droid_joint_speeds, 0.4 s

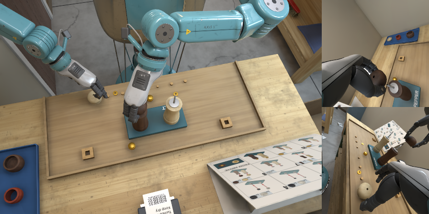R joints 60 90 -92 139 49 -30 17, 302 -268 83, 0 0 -100, 70 71 0, 78, tips 17 -4 124, 20 103 125, 5 76 123. L joints 87 1 -79 91 51 -78 54, 467 -130 230, 0 0 -100, -82 57 0, 42, tips 16 -18 124, 24 -75 125, 7 -74 125. Torso joints 342. Base. Camera 735 -155 819, -39 13 -91, 24 97 4

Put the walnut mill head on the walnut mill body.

[0.00, 0.00, 0.00, 0.00, 0.00, 0.00, 0.00, 0.00, 0.002, -0.002, 0.001, 0.001, 0.002, -0.002, -0.001, 0.007, -0.001, 0.00, 0.00, 0.00, 0.00, 0.00, 0.00, 0.00, 0.72, 0.000, 0.000, 0.000, 0.000, 0.000, 0.000, 0.000, 0.000, 0.000, 0.000, 0.000, 0.000, 0.000]
